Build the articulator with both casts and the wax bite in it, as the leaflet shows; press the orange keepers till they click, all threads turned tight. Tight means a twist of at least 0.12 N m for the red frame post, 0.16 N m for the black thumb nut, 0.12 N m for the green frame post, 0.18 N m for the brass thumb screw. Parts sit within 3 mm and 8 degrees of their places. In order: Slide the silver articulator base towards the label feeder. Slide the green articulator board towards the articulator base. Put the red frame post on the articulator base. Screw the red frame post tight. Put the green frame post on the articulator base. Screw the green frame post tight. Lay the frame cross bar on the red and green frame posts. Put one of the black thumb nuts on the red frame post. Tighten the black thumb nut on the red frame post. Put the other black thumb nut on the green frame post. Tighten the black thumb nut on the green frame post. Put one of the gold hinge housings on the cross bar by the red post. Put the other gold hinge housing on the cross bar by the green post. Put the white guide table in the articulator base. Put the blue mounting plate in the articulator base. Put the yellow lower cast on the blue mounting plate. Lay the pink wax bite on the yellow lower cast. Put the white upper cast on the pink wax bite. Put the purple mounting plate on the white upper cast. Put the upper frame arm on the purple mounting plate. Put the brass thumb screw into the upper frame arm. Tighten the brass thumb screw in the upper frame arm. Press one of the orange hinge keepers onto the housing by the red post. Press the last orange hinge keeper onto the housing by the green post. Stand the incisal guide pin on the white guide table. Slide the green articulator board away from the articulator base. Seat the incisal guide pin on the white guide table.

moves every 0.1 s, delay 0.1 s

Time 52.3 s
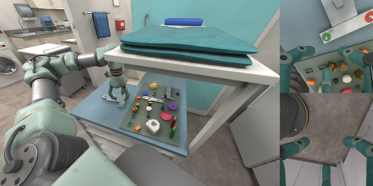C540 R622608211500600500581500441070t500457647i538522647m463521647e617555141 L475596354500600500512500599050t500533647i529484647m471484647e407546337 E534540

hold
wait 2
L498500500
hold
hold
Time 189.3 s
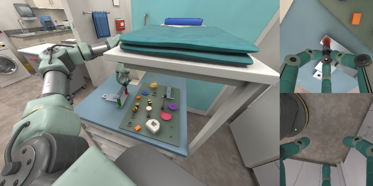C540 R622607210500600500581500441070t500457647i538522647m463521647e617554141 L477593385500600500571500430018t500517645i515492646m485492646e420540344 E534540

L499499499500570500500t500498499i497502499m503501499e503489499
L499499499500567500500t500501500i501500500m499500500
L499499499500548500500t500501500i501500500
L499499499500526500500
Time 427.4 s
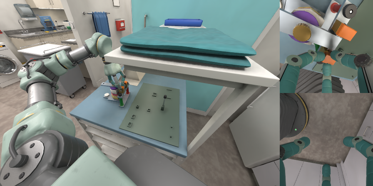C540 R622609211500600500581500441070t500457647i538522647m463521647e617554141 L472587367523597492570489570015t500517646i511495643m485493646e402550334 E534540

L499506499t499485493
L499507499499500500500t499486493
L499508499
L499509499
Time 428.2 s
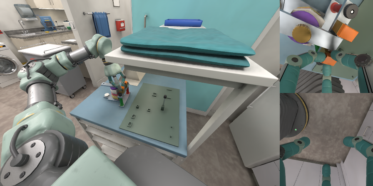C540 R623609211500600500581500441070t500457647i538522647m463521647e617554141 L472588367524597492570489570015t500518645i510495642m484492645e402551335 E534540

L499500499t499489495i497503498m512510493
L499499499t500496498i499501499m504504498
Lt500501500i500500499m499500500
Lt500502500i501499500m498499500
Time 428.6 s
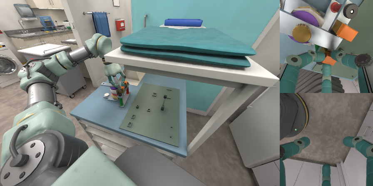C540 R623609211500600500581500441070t500457647i538522647m463521647e617554141 L472588367523597491570489570016t500518645i511495643m484492646e402550334 E534540

Lt500503500i502499500m498499500
Li502499500
Lm499500500
Li502499501m499500500
L500498499t500501500i505497502m498499500
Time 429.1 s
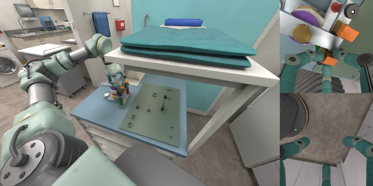C540 R623608211500600500581500441070t500457647i538522647m463521647e617554141 L472588367523597491570490570022t500522645i513493642m481491646e402550334 E534540

L500491499t500502501i506496503m498498500
L501483499t500505501i509494503m495496501
L510476498499501496500t500513501i514491502m489492501
L523475496497503492500t500518500i517490501m485490500
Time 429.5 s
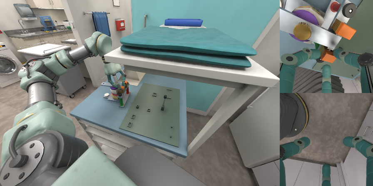C540 R623608211500600500581500441070t500457647i538522647m463521647e617554141 L472585367523597491570490570033t500525646i520488646m478488646e402550334 E534540

L540479493494505488500t500514500i514492501
L553487489491506485500
L561496485489506483500
L564504481488506482500
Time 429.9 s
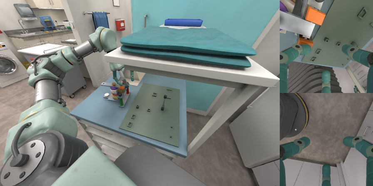C540 R623608211500600500581500441070t500457647i538522647m463521647e617554141 L486579364535592483572485567066t500541646i536479647m465479646e408548339 E534540

L564509479489507483500
L565512479490507483500
L565513480493506485500
L565514481495505487500e535517518
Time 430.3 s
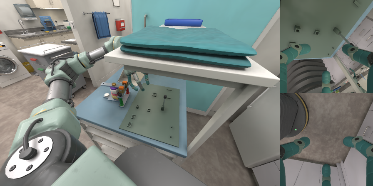C540 R622608210500600500581500441070t500457647i538522647m463521647e617554141 L508582357549581468574479564068t500542646i536479647m464479646e417553344 E534540

L564513482500504489500e538512516
L560511483503503492500
L549508486506502495500
L536505489506501497500
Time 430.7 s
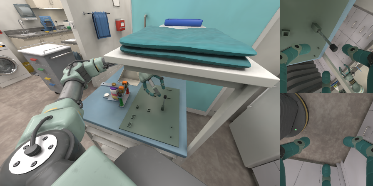C540 R622609210500600500581500441070t500457647i538522647m463521647e616554140 L529586351557575465575472560068t500542646i536479647m464479646e429558350 E534540

L520503493
L509501497
hold
hold
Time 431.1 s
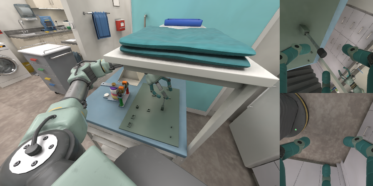C540 R622609210500600500581500441070t500457647i538522647m463521647e616554140 L537588349558575468575468558068t500542646i536479647m464479646e436558352 E534540

hold
L499510499t500496500i496502499m503502500
L498521500t500488500i489506499m510506500
L498528500501500500500t500488500i490506500
L498525500t500498500i497502500m502502500
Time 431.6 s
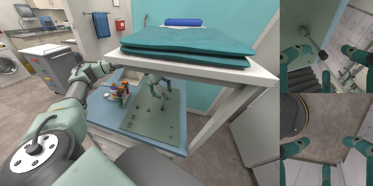C540 R622609210500600500581500441070t500457647i538522647m463521647e616554141 L537591349558575468575468558059t500537647i532481646m467481646e436560352 E534540

L500517499t500497499i495503499m504503499
L501508498t500493500i495503500m505503500
Lt500489500i490506500m510505500
Lt500489501i491505501m509505501
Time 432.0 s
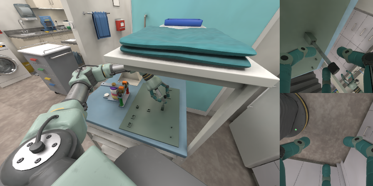C540 R622609210500600500581500441070t500457647i538522647m463521647e616554140 L537598349558575469575467558042t500529646i525486646m474485646e435563351 E534540

L499499499t500489500i490506500m510506500
Lt500495500m510506500
Lt500494500i495503500m505503500
Lt500498500i498501500
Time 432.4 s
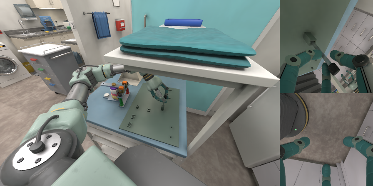C540 R622609210500600500581500441070t500457647i538522647m463521647e616554140 L537598349558575469575467558017t500516647i514492647m485491647e435563352 E534540

Lt500496499i495503498m504502498
Lt500496498i495503497
L499499500i495503498m504502498
L498499501
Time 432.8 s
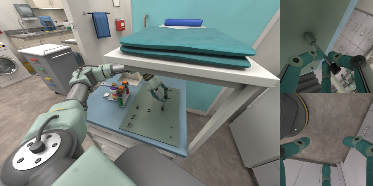C540 R622609210500600500581500441070t500457647i538522647m463521647e616554140 L537598349558575469575467558009t500512646i511494646m489493646e435563351 E534540

L497499501
Li497502499
Li498501499
Lm503502499
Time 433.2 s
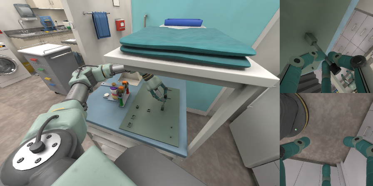C540 R622609210500600500581500441070t500457647i538522647m463521647e616554140 L537598350558576469575467558008t500512646i510494646m489494646e435563351 E534540

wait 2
L499495499
L499491499
L499485499m502503498
L500481499
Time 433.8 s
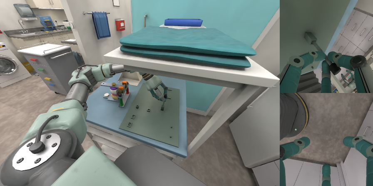C540 R622609210500600500581500441070t500457647i538522647m463521647e616554140 L537597350558576469575467558008t500512646i510494646m490494646e435563351 E534540

L500477499
L499476499
L499478500
L498483500
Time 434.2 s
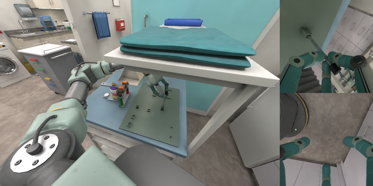C540 R622609210500600500581500441070t500457647i538522647m463521647e616554140 L537590350558575469575467558007t500512646i510494646m489494646e435560352 E534540

L492490505
L484495511
L475498519
L470498523
